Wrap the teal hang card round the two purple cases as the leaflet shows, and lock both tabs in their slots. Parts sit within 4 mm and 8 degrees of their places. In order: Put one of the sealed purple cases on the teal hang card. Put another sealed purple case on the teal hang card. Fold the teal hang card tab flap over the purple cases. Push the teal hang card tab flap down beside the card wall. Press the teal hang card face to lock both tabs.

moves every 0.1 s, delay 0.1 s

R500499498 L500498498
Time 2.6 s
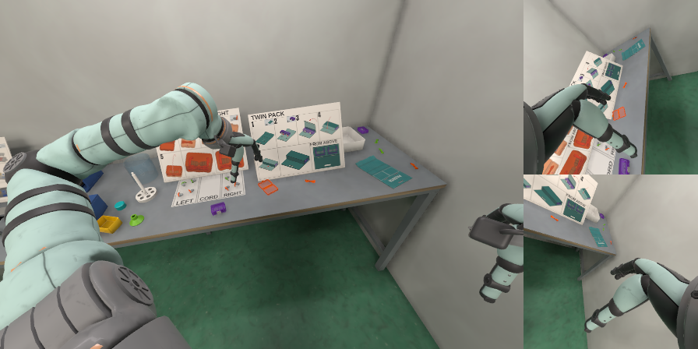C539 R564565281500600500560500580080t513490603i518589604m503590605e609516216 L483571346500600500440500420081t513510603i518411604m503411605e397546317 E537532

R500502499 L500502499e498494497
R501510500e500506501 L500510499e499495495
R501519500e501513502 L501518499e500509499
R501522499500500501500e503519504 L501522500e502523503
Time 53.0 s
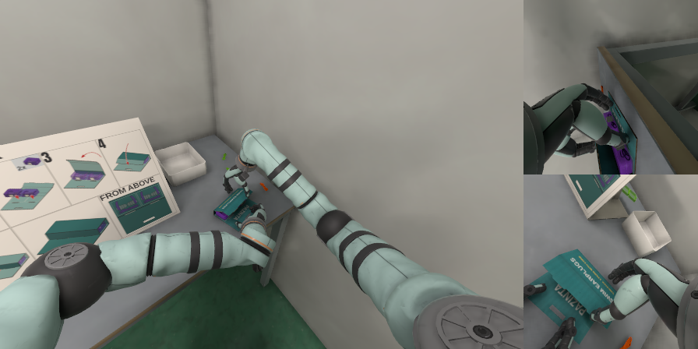C542 R489619359521597485416525548061t511502604i517576605m503576606e551596313 L497628341446566553434505425054t511494604i515427605m503427605e440574275 E475531

R503507497506500509500 Lt503501500
R502507497506499509500
R502506497506499508500t501503501 Li503500500
R502506498506500508500 Lt504500501
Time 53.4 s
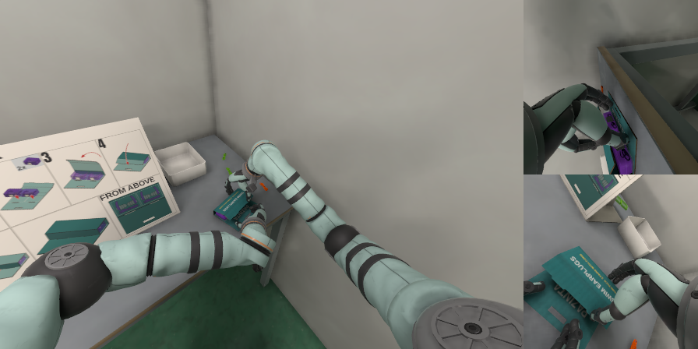C542 R490622358508599494414510550061t512502604i517576605m503576606e557603307 L497628341446566553434505425055t511494604i515427605m503427605e440574275 E475531

R501505498505500507500
R500504498504500506500 Lt505500501i504500500
R500503499503500504500t501503500i501499500 L498500498t505501500
R499501499502500502500i500497500 L497497498t504501500i504501500
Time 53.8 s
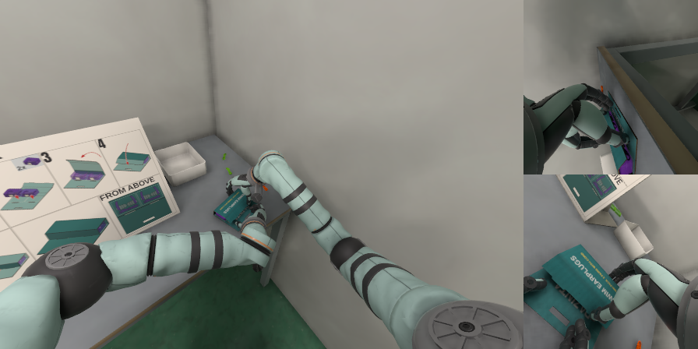C542 R490625358498600501414498550061t512503605i517576605m503576606e561608302 L497628341446566552434505425054t511494605i516427605m503427605e440574275 E475531

R499500499t501506500i500495500m500498499 L494490496499501499500t502497500i501505501m500502501
R499499499500500501500 L488482494498500498500t500492499i500508500m500503500
R499499499t500507500i500495500m500497499 L476479492498500497500t499501499i499499500m500500501e471484500
Ri500495500m500497500 L468482492498500497500t499503500m500499500
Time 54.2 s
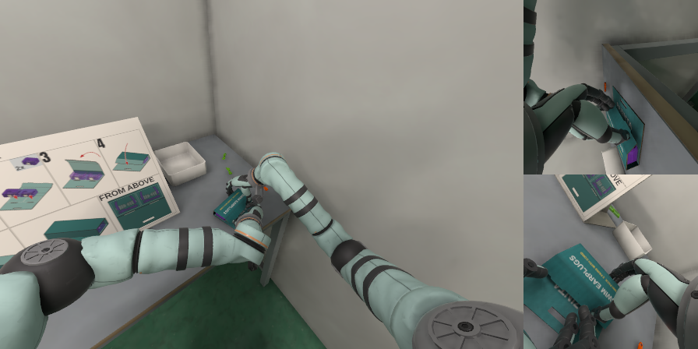C542 R490625358497600502414496550058t513504605i518574605m503574605e561609300 L493623339447568551434505425046t513489604i518432605m503429605e436572274 E475531

R500500498501500500500t500504500i500496500 L468488498498500498500
R500500498501500501500t500503500i500497500m500499500 L473495504498500498500t500502500
R500500499t500502500e497504496 L483500505
R501501499501499501500t500502500i500498500 L492504503
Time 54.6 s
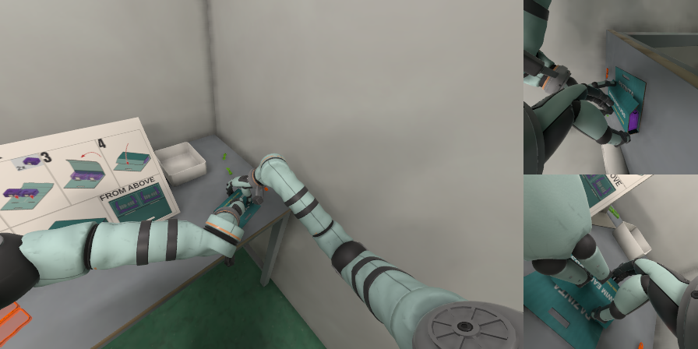C542 R490625358496600503414495550057t512504604i518574605m503574605e562609300 L481620339450571550433505426054t513494604i518427605m503428605e422567273 E475531

R501501498501500501500t500501500 L497504501
R501501498501500501500 L499502499
Ri500498500 L500501499
Rt501501500
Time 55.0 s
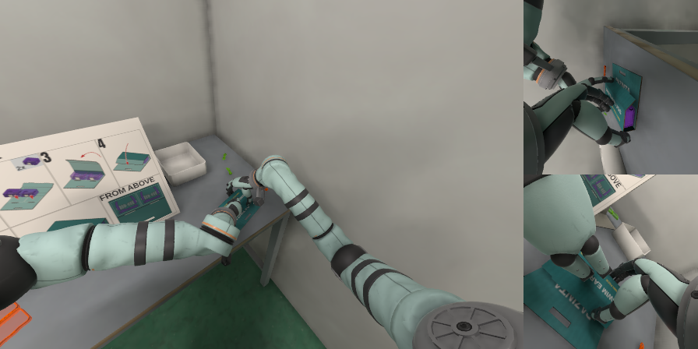C542 R490626358494600504414493550058t512504604i518574605m503574605e562611299 L480621340450571550433505426054t513494604i518427605m503428605e421568272 E475531

hold
hold
hold
R500501500t501509500i500494500m501497500
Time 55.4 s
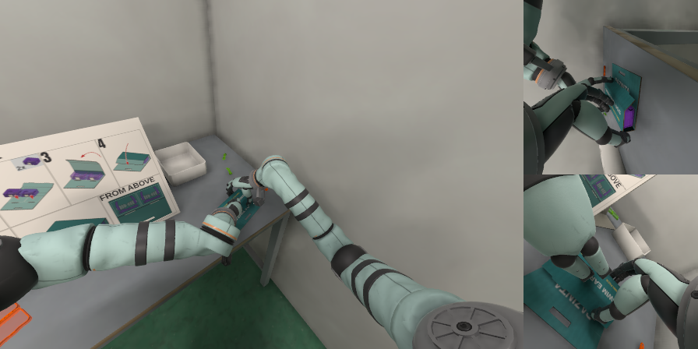C542 R490626358494600504414493550058t512504604i518574605m503574605e562611298 L480622340450571550433505426054t513494604i518427605m503428605e421568272 E475531

R499501500500499500500 L499499499
R498501500500497499500m500497500
R498501501500497499500i500494500m500497500 L499500499
R498500501500498500500t500509500i500493500m500497500
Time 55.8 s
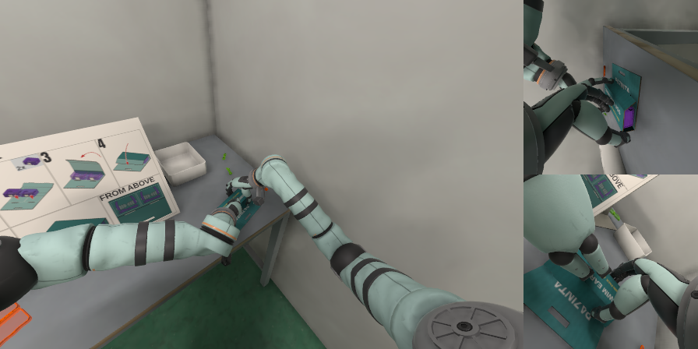C542 R490626358495600504412494548054t513505604i518573605m504572605e561610299 L479622340450571550433505426054t513494604i517427605m503428605e421568272 E475531

R499500500500498500500t499512500i500491500m500496500 L499500499
hold
Rt499514499i500491500m500496500
Rt499515499i500490500m500495500 L499499500i501501500
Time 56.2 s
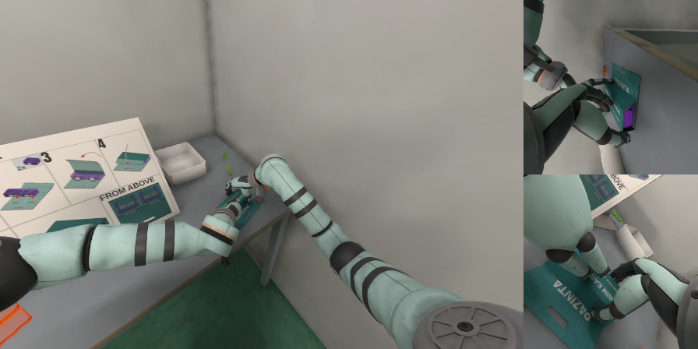C542 R489626358494600503411494546053t513506604i518572605m503571605e561610300 L479622340450571550433505426054t513494604i517427605m503428605e421568272 E475531

Rt499517499 Li502501500
Ri500488499m500495499
Rt499518498m500494499
Rt499519498i500487499
Rt499520498i500487499
Rt499522498i500486499m501493499
Li501501501
R500500500t499524497i500484499
hold
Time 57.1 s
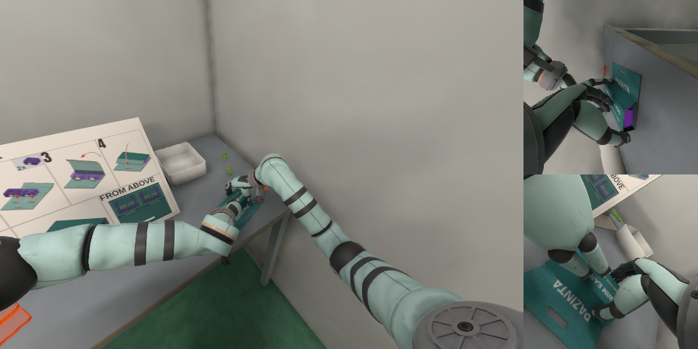C542 R489626359495600503411494546051t513507605i518571605m504571605e561610300 L479622341450571550433505426054t513494604i518427606m503428605e421568272 E475531

Rt499526496i500483498m500492499
R500500499
Rt499528495i499481497m500491498
hold
Rt500530494i500480497m500490498 Li502500499
hold
Rt500532493i500479497
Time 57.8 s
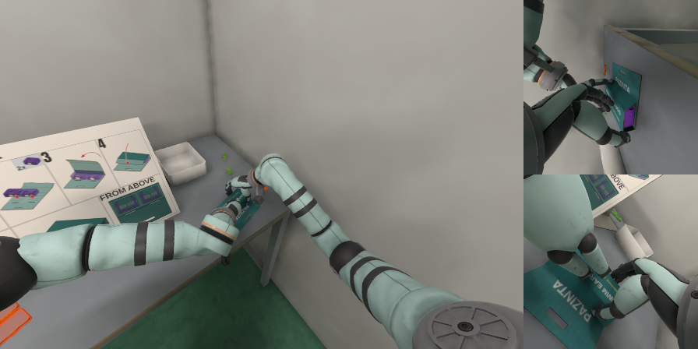C542 R489626358495600503411494546050t513507605i517571605m503570605e561610300 L479622341450571550433506426054t513494604i518427606m503428605e421568272 E475531

hold
Rt501533492i499477496m501489497
hold
Rt501534491i500476495m500488497
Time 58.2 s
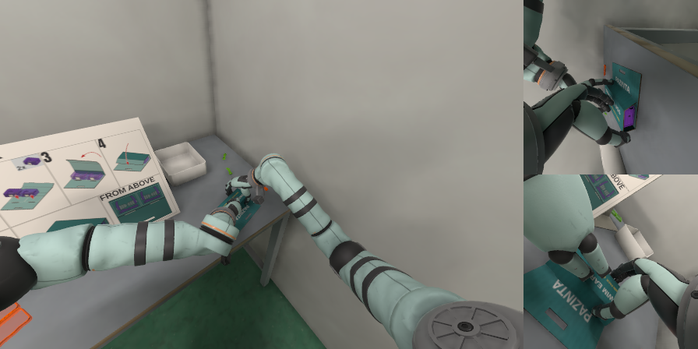C542 R489626358495600503411494546049t513508605i517571605m504570605e561610300 L479622341450571550434506425054t513494604i518427605m503428605e421568272 E475531

Li501500501
Rt502536489i500472494m500483497
Rt501530492i499476495m500486497
Rt500525494i499480496m500488498
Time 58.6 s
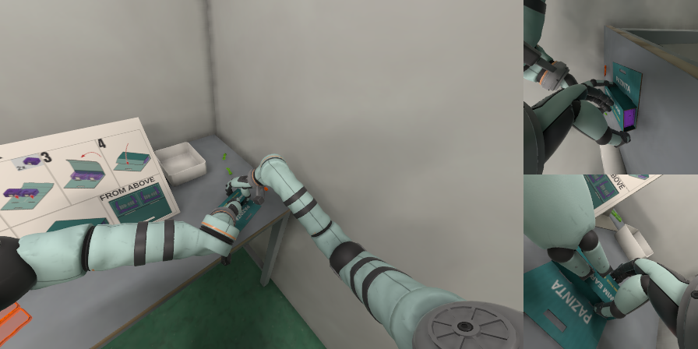C542 R489626358494600503411493546044t512512604i518569605m503568605e561610300 L479621340450571550433506426054t513494604i517427605m503428605e421568272 E475531

Rt500520497i500484498m500491499 Li502500500
Rt499515498i500488499m501493499
Rt499510499i500491499m501494499
Rt499509499m500495499 L499502499
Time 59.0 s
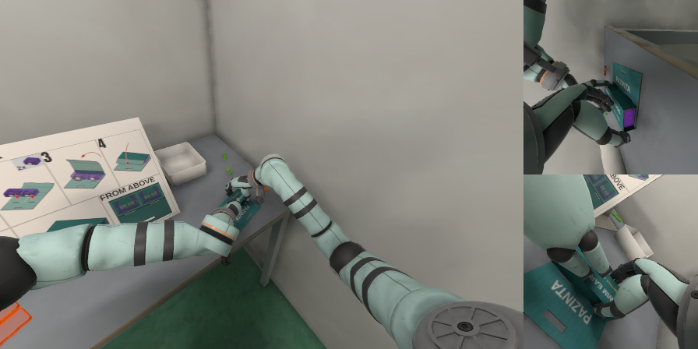C542 R489626358494600503411493546044t512511605i518568605m503568605e561610300 L479621340450571550433506426054t513494604i518427605m503428605e421568272 E475531

Rt499513498i500489499m500494499 L499503499
R501500500t499515498i500488499m500493499 L499505499
Rt500516498 L499505500
L499505500
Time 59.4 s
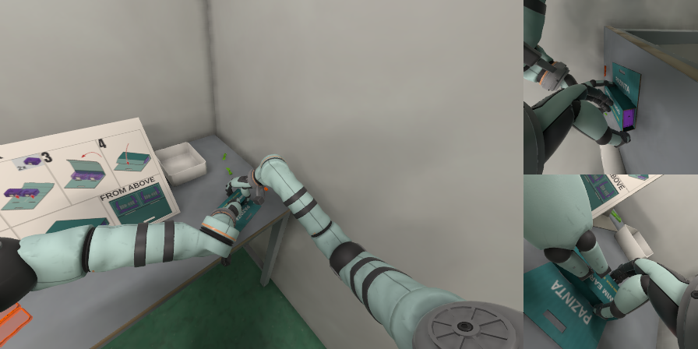C542 R489626359494600504411493546045t512510605i517568605m503568605e561610300 L479622340451571550433506426054t513494604i517427605m503428605e421568272 E475531

L498505500
Li504501501
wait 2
Rt499509499i500492499m500496499
Rt500502500i500499500m500499500 Li505502500
Rt500499500i500501500m500501500
Rt500499500i500501500m500501500
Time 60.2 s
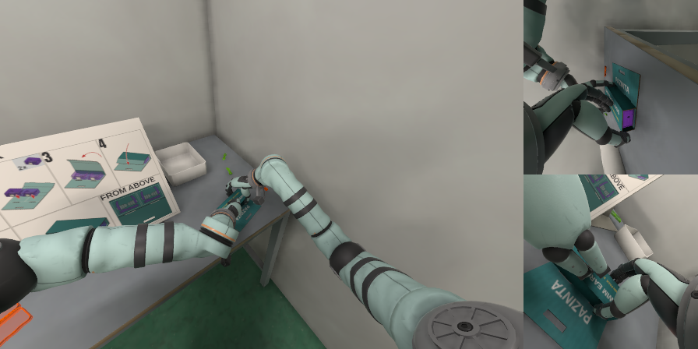C542 R489626359494600504411493546046t512510605i517569605m503568605e561610300 L479622341451571551433507426054t513494604i517427605m503428605e421569273 E475531

R500500500t500498500i500502500m500502500 Li505502501
Rt500497500i500502500m500502500
Rt500493500i500507500m500507500
Rt500494500i500505500m500506500 Li505502500
Rt500496500i500502500m500504500
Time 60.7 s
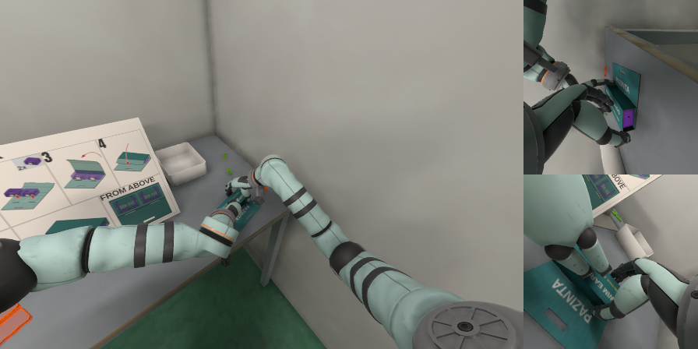C542 R489627359494600503411493546054t512506605i518573605m503572605e561610300 L479622341451571551433507426054t513494604i517427605m503428605e421569272 E475531

Li506502500
R500497499
R500495499
R500491500 Li505503501
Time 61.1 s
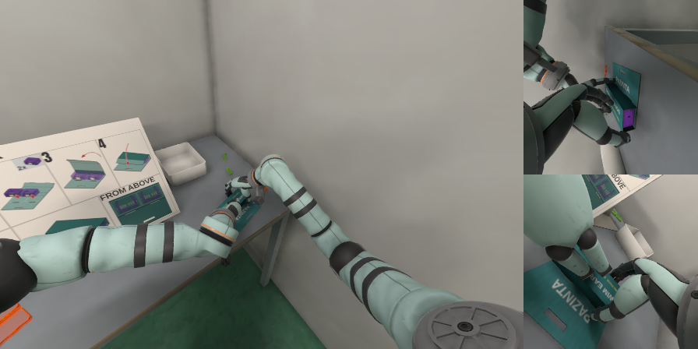C542 R489626359495600503411494546061t512502605i518576605m503576605e561610300 L479622341451571551433507426054t513494604i518427605m503428605e421569272 E475531

R499484501 L499503499
R499477503t500501500 L499500499
R497469508 L499495498
R495464513 L499489493e498490501
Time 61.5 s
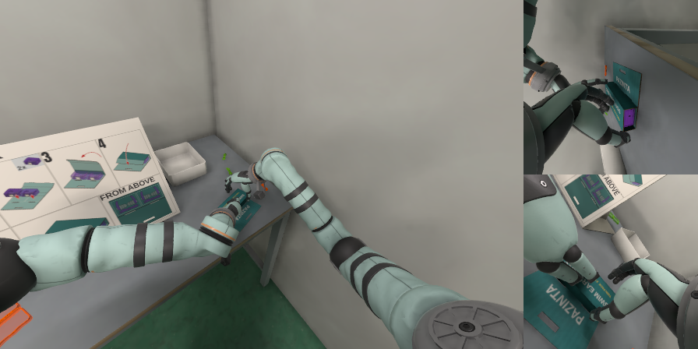C542 R489620359495600504411494546061t512502605i518576605m503576605e561607303 L479621341451571551434507426054t513494604i519427606m503428605e421568272 E475531

R494462518 L499481486i503503500e494487500
R494466518 L499476479500500501500i497499500e491488499
R495476514 L498474472e488489497
R497485509 L498475469i496498499e488490497
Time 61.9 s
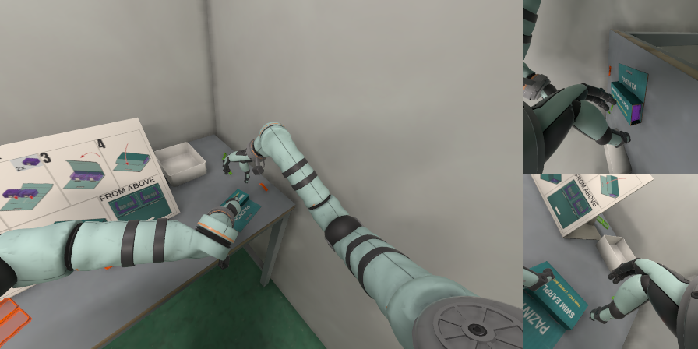C542 R487605367495600503411494546060t512503605i518576605m503576605e556597311 L479615335450571550433505426053t513494604i522430606m503428605e418564271 E475531

R498492503 L498477470i497499499e490491497
L498481475
L499486482
L499492488
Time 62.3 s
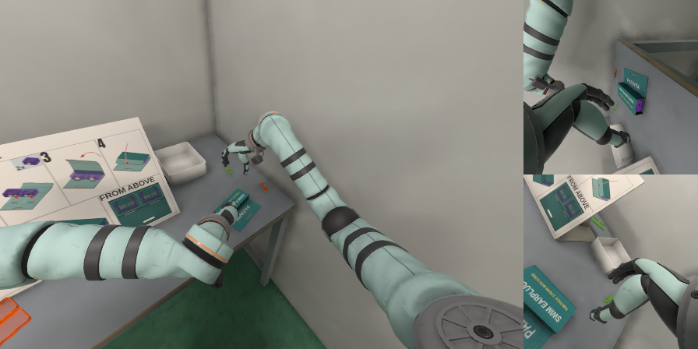C542 R486601369495600503411494546060t512503605i518576605m503576605e555594313 L478605323450571550433505426054t513494604i518428605m503428605e413560270 E475531

hold
L500498498
hold
hold
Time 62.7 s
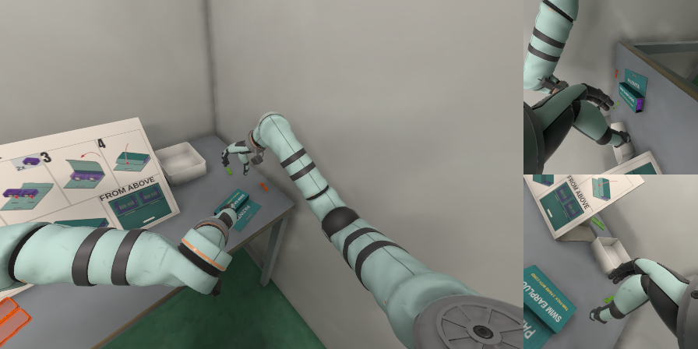C542 R486601369495600503411494546060t512503605i518576605m503576605e555594313 L478603320450571550433505426054t513494604i517428605m503428605e412559270 E475531

hold
hold
hold
hold
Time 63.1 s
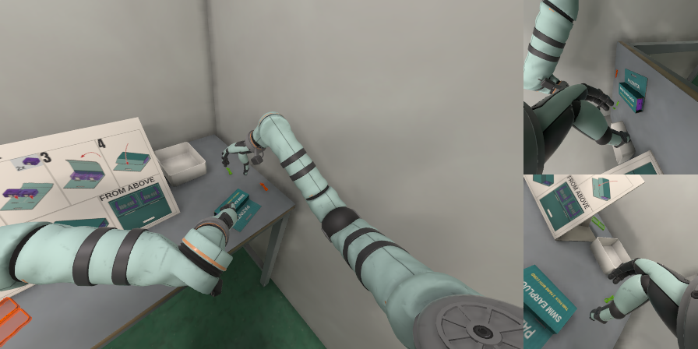C542 R486602369494600503411494546060t512503605i518576605m503576605e555594313 L478603320450571550433505426054t513494604i517428605m503428605e412559270 E475531

hold
hold
hold
hold
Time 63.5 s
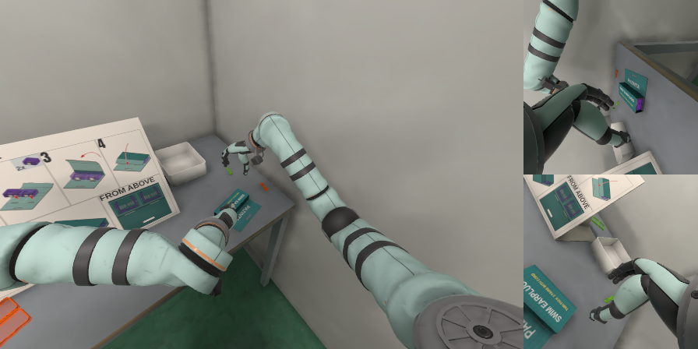C542 R486602369494600503411494546060t512503605i518576605m503576605e555594313 L478603320450571550433505426054t513494604i517428605m503428605e412559270 E475531

done
